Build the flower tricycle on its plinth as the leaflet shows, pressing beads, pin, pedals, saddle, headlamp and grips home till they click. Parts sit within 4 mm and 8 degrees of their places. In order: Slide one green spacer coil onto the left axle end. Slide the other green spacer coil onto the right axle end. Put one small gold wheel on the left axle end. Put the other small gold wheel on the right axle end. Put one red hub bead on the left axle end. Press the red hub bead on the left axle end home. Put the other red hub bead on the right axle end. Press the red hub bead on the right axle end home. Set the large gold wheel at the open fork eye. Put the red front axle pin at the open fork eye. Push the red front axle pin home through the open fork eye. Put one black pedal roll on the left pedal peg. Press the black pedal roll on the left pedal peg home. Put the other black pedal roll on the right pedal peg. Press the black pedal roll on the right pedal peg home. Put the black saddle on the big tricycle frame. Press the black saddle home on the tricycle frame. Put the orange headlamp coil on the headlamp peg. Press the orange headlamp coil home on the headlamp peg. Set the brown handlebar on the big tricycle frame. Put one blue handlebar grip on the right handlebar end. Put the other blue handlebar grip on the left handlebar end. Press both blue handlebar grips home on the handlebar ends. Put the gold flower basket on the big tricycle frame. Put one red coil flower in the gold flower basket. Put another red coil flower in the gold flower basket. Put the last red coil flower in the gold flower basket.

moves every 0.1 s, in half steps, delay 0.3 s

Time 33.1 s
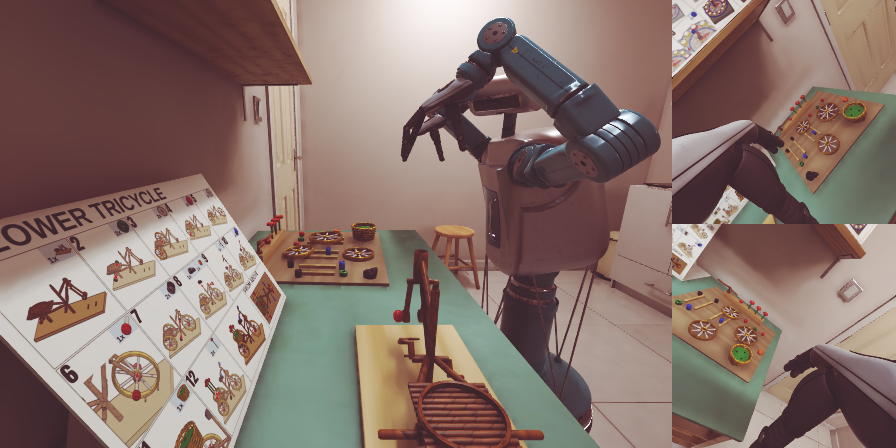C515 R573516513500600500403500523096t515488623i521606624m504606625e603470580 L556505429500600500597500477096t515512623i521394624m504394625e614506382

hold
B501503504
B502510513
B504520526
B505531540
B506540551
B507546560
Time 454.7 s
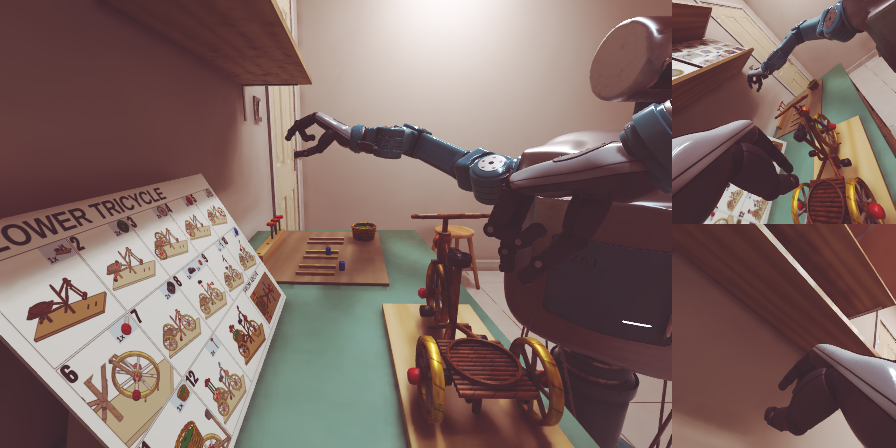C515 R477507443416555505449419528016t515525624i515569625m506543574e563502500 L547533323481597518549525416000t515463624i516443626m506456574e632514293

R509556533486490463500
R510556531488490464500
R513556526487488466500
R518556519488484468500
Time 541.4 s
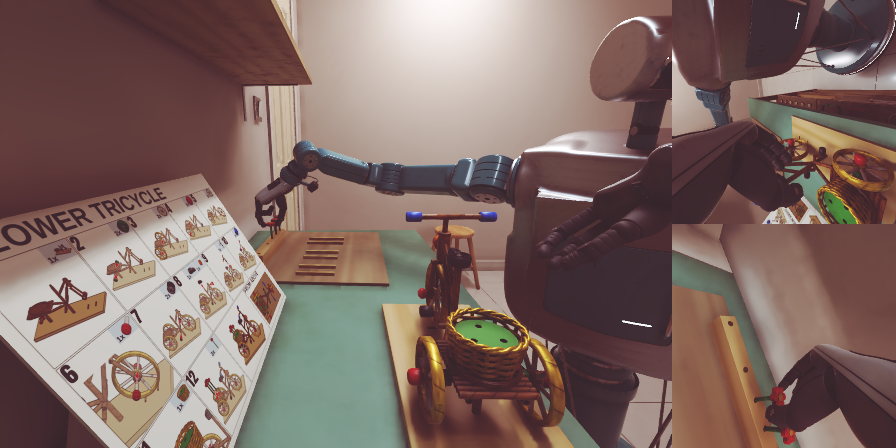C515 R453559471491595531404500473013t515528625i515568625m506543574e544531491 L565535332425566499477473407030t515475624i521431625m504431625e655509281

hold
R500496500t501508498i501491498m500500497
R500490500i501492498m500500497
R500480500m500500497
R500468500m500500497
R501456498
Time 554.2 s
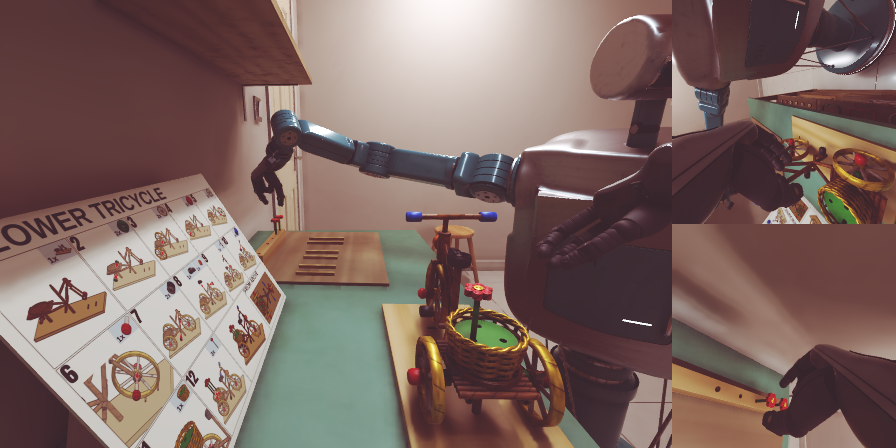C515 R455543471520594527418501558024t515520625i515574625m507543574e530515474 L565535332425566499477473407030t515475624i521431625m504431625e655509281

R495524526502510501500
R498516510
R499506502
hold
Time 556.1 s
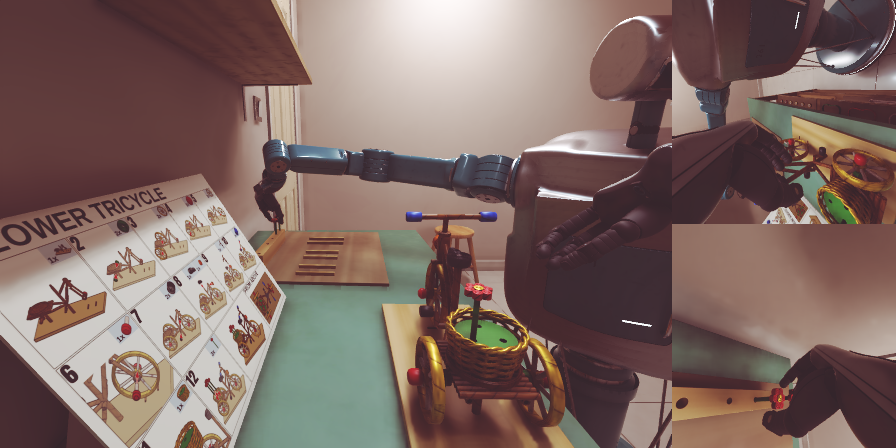C515 R454559482524594525429500570024t515520625i515574625m507543574e530519474 L565535332425566499477473407030t515475624i521431625m504431625e655509281

hold
Ri500495500
Rt500505500i500495500
Rt500504500i500495500
Rt500505500i500495500
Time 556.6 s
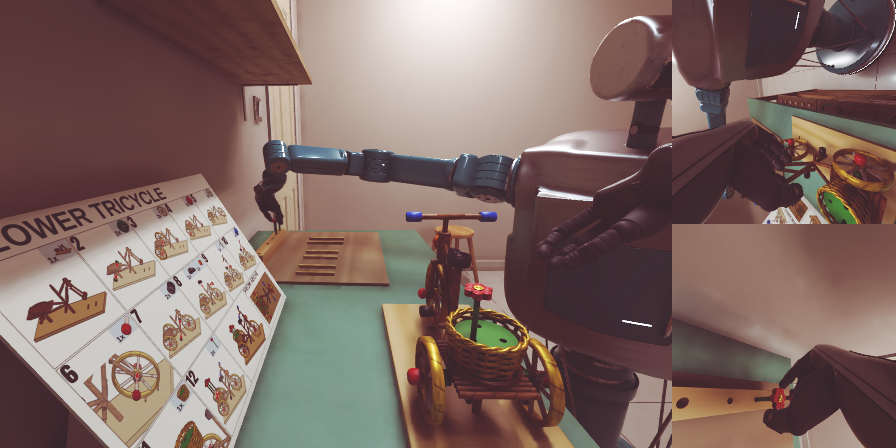C515 R454559482524594525429500570018t515524625i515571625m507543574e530519474 L565535332425566499477473407030t515475624i521431625m504431625e655509281

Rt500501500i500499500
Rt500504499i500495499m500500499
Rt501508498i501492498m500500497
hold
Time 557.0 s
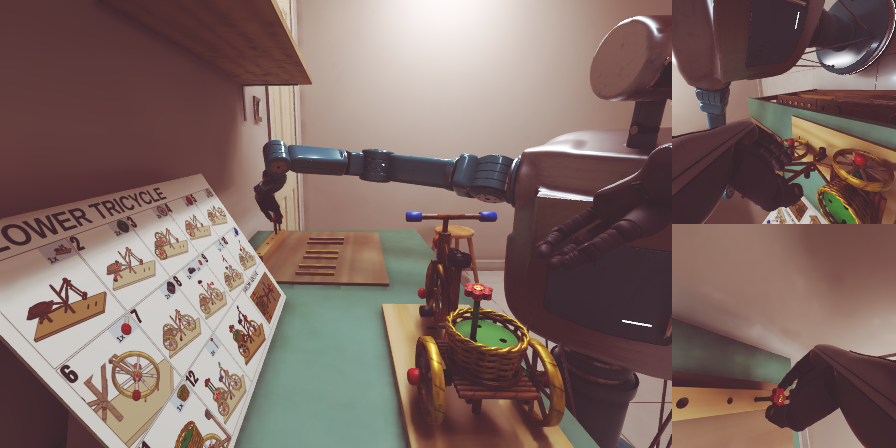C515 R454559482524594525429500570012t515528625i515566626m507543574e530519474 L565535332425566499477473407030t515475624i521431625m504431625e655509281

R500498500t500509498i501491498m500500497
R500492500m500500497
R500480500m500500497
R500466500t501509498m500500497
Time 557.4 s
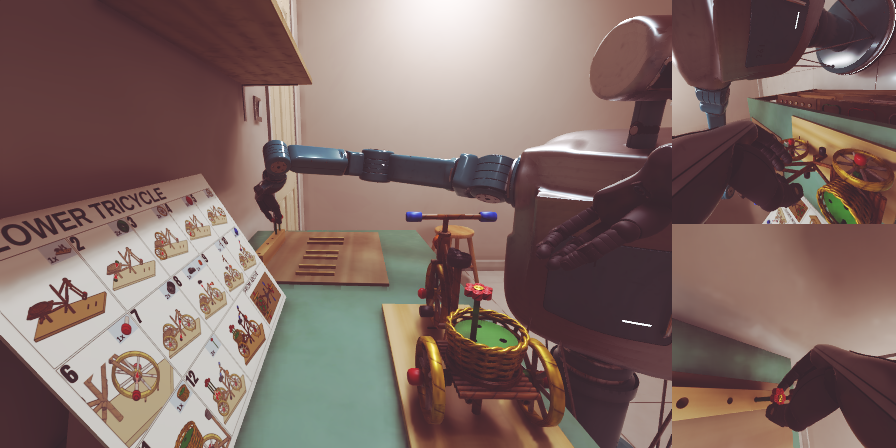C515 R454559482524594525429500570011t515529624i515565626m507543572e530519474 L565535332425566499477473407030t515475624i521431625m504431625e655509281

R501454498
R500448496500498500500m500500497
R501450489497492501500
R503458479497484501500m500500497
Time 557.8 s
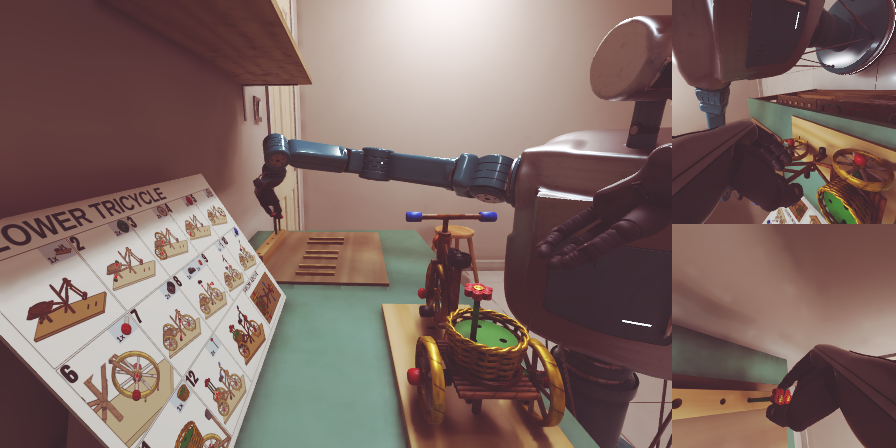C515 R454554482524594524429500570011t515529625i515565626m507544568e529518474 L565535332425566499477473407030t515475624i521431625m504431625e655509281

R508470468497478501500
R509480456496470500500m500501498
R511484443495464502500
R514484436495462502500
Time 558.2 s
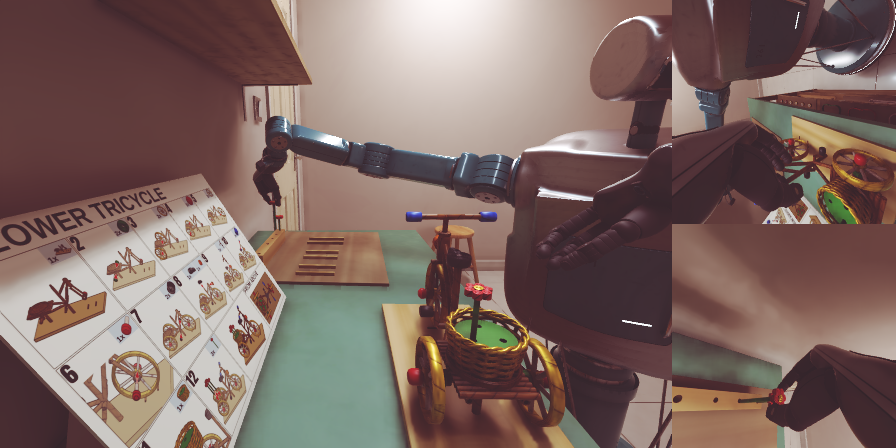C515 R454543478521595525422501562011t515529625i515565626m507544565e530516474 L565535332425566499477473407030t515475624i521431625m504431625e655509281

R515484423494462504500
R517484411494462504500
R519482401497464503500
R520482395498466504500e494482489 Le501500498
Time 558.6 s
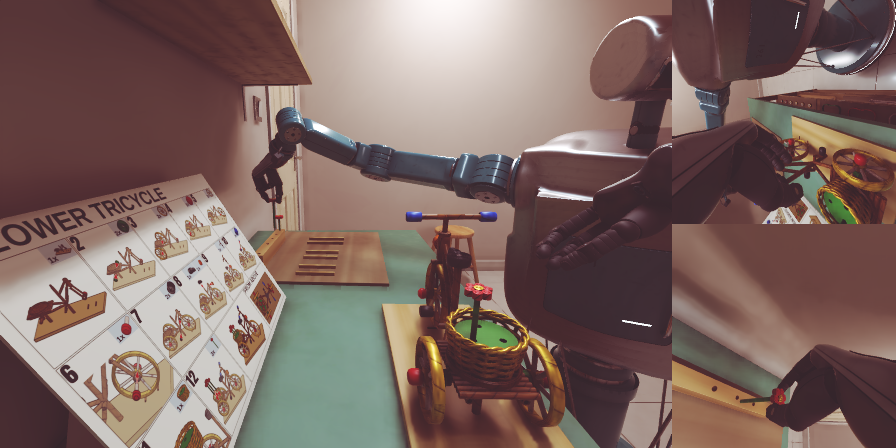C515 R456540466513596526409501542011t515529625i515565626m507545564e532517477 L565535332425566499477473407030t515475624i521431625m504431625e655509281

R521482391498468504500
R523482392498470504500
R523484392499472502500
R526484391501474503500
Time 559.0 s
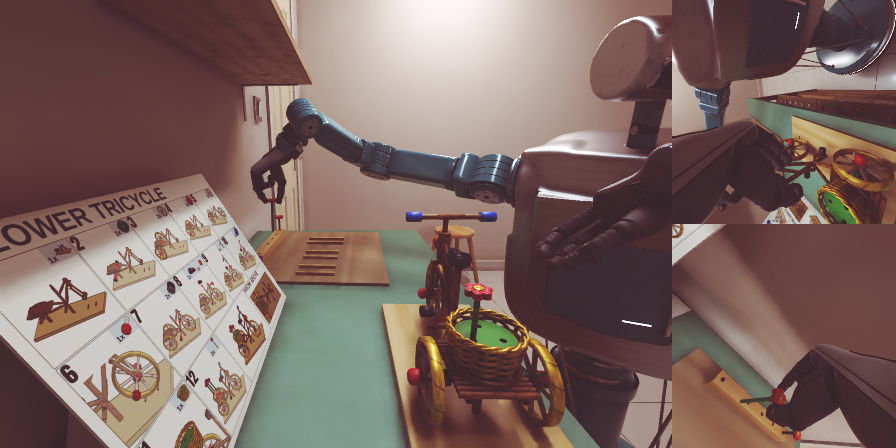C515 R460536442502596527401498514011t515529625i515565626m507545564e531515476 L565535332425566499477473407030t515475624i521431625m504431625e655509281

R528484392502476501500
R529484392502476501500e487460452
R533484394503474499500
R537484394504474500500
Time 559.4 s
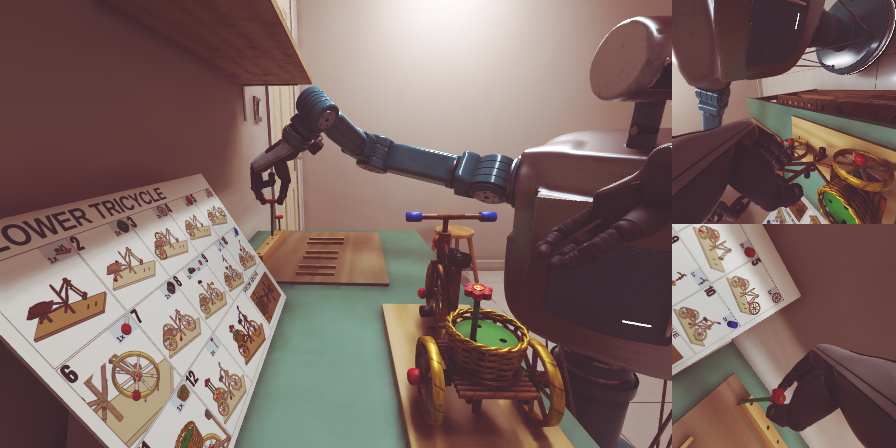C515 R465533419495596528400496495011t515529625i515565626m507545564e527509467 L565535332425566499477473407030t515475624i521431625m504431625e655509281

R543486396505474498500
R547486398506474496500
R551486402504472495500e496470441
R558486408505470494500e501470445
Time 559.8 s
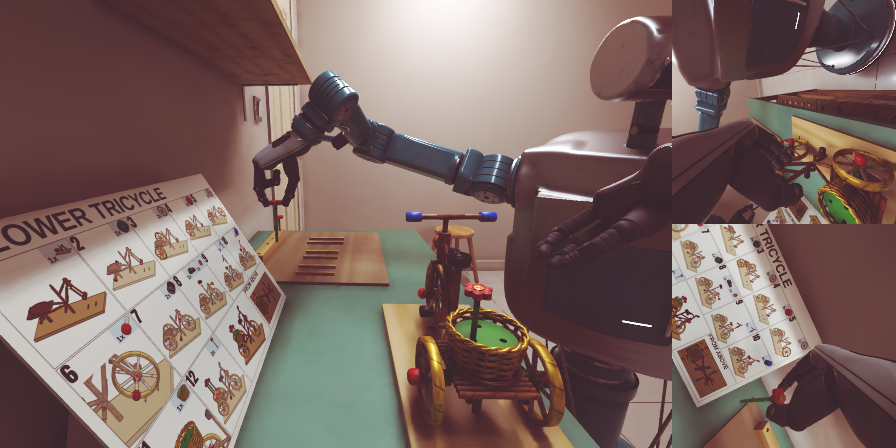C515 R472530400490595529402497478011t515529625i515565626m507545564e526503459 L565535332425566499477473407030t515475624i521431625m504431625e655509281

R568486414504466491500e503472451
R576486420504464491500e505476456
R582488427502464490500e505480460
R583490434502464490500e505484465
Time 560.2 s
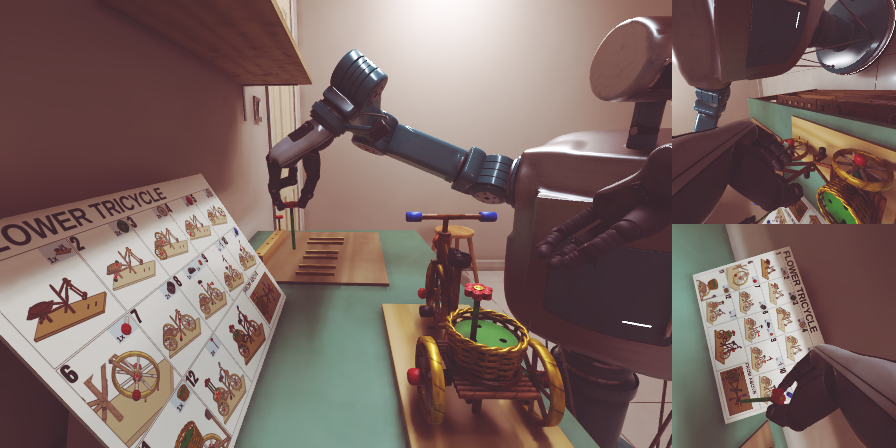C515 R485526377487594531411503455011t515529625i515565626m507545564e525496444 L565535332425566499477473407030t515475624i521431625m504431625e655509281

R585492440501462489500e505486469
R588494446501462489500e505488474
R588494448500464491500
R587494443496464494500
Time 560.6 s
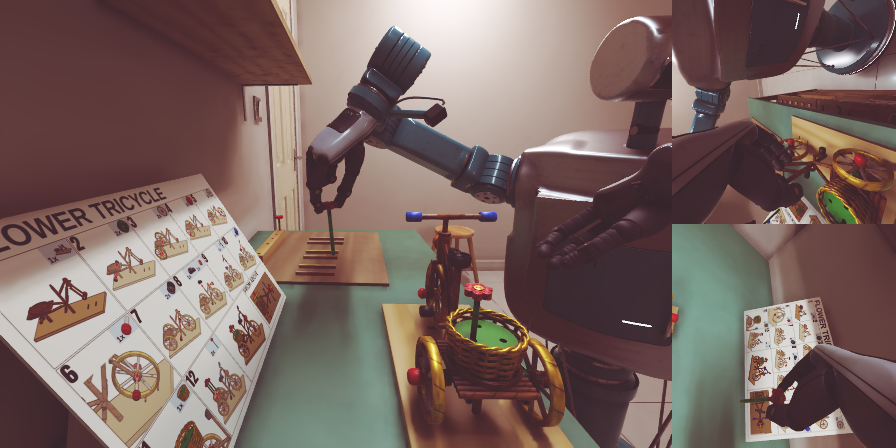C515 R500524364486594530424509436011t515529625i515565626m507545564e525492438 L565535332425566499477473407030t515475624i521431625m504431625e655508281

R586494438495462498500
R586496432494464499500e512486455
R582496425492466503500e514486449
R578496421493468506500e519484443
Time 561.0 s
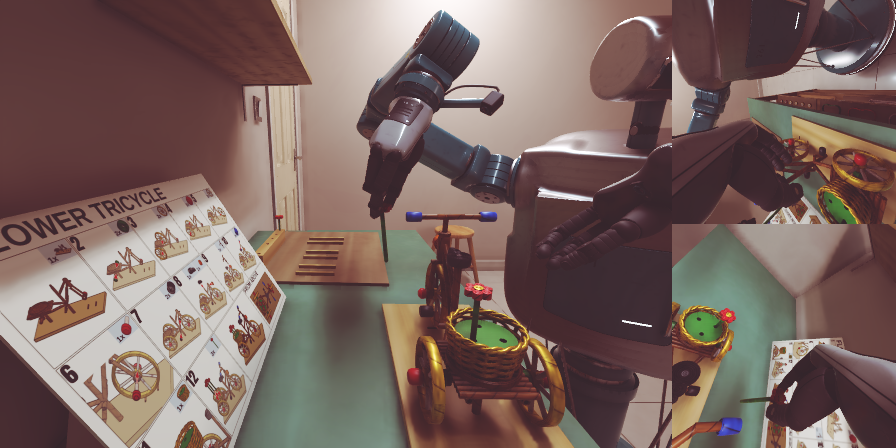C515 R519523352483595525445511418011t515529625i515565626m507545564e527490431 L565535332425566499477473407030t515475624i521431625m504431625e655509281

R570500420494472508500
R561508420493474510500
R549518430491480509500
R537530449492486507500
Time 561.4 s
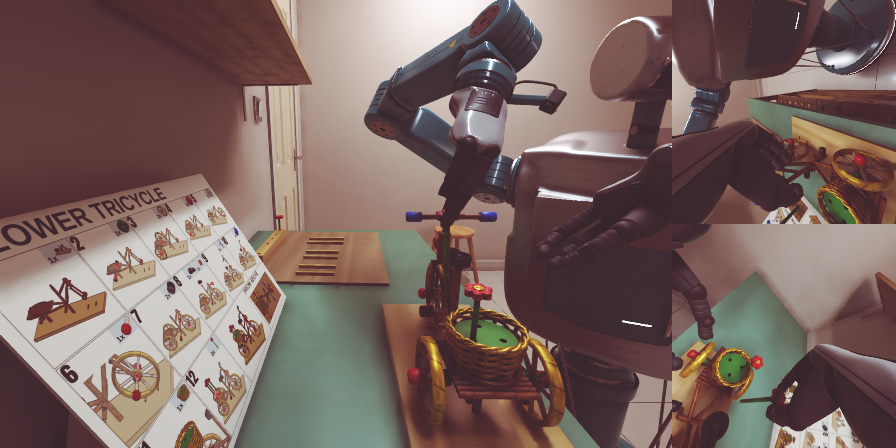C515 R537522334473595515468506405011t515529625i515565626m507545564e531486417 L565535332425566499477473407030t515475624i521431625m504431625e655509281

R520536470496490505500
R508534486
R502522496
R500510500
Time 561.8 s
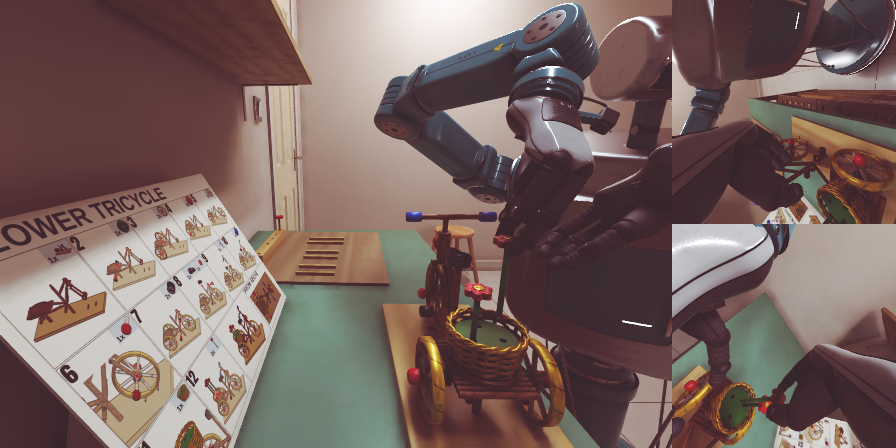C515 R545528322467594507479500402011t515529625i515565626m507545564e533488407 L565535332425566499477473407030t515475624i521431625m504431625e655509281

hold
hold
hold
hold
